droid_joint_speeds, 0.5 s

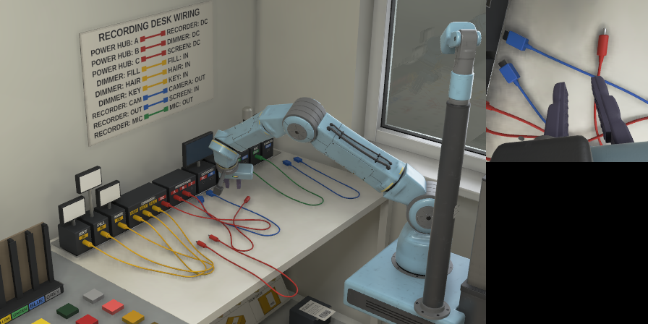R joints -26 54 -27 77 -19 50 60, 712 51 80, 24 -38 -89, -84 -54 0, 24. Torso joints 522. Base. Camera -686 1741 1155, 57 -71 -41, -78 -62 1

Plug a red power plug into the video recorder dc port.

[-0.01, 0.02, -0.12, 0.12, 0.07, 0.03, 0.25, 0.66, 0.000, 0.000, 0.000, 0.000]
